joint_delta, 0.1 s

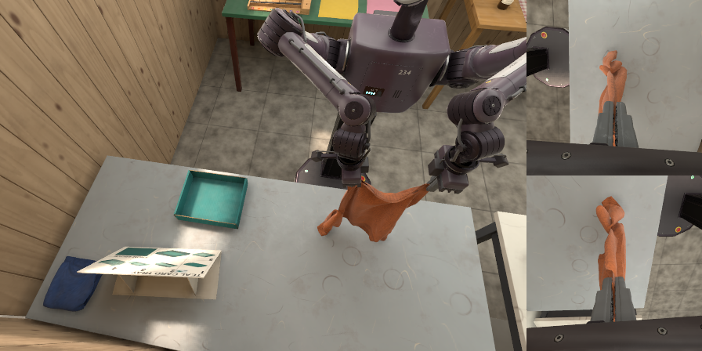R joints 140 28 -126 97 -58 49 68, 496 -91 459, -3 25 -97, -100 -9 1, 3. L joints 147 16 -131 90 -72 54 64, 497 117 502, 0 0 -100, 100 1 0, 2. Torso joints 832. Base. Camera 924 -258 1231, -46 -11 -88, -18 98 -3

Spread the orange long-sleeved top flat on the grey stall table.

R531446486469454525491497 L500503497500499500496498 B500500500
